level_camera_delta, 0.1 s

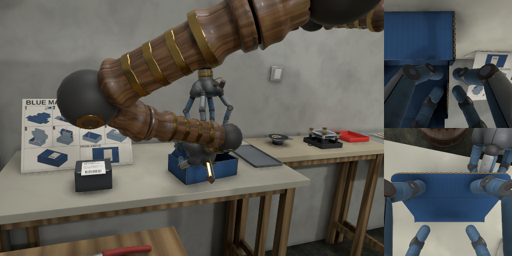R 76 246 1068, 11 97 -19, -96 16 25, 110, tips 0 -65 179, 65 0 179, 0 65 179, -65 0 179. L -8 343 987, -43 46 78, -46 63 -63, 30, tips 0 25 179, 25 0 179, 0 -25 179, -24 0 179. Base. Camera 457, 1 24 97, 100 -5 0

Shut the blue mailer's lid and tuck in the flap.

R500500500500500500501t500500501i500500500m500501500r500500500 L500500500500500500499t500501499i499500499m500500500r500500500 B500500500
